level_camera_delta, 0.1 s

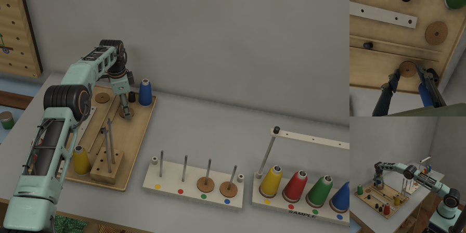R -124 998 994, 13 99 3, -25 1 97, 53. Base. Camera 1028, 4 72 69, 100 -6 0

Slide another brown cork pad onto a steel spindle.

R501490500500500500496 B500500500
